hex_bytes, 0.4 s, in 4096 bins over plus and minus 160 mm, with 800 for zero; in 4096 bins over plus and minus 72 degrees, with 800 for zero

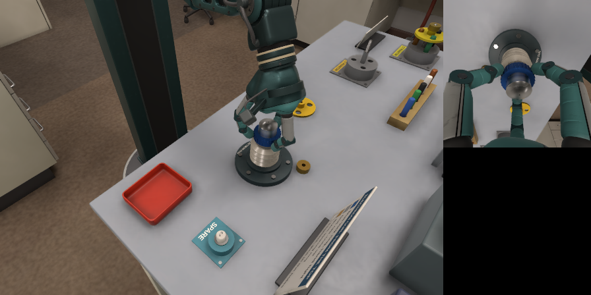R 82 418 412, -3 100 7, -41 -7 91, 51, tips 0 -32 152, 29 17 153, -30 17 153. Base. Camera 516, -2 74 67, 100 2 0

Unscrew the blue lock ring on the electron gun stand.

8048047FB8037DB9E89628007A680384C82F8027BA8287FE800800800
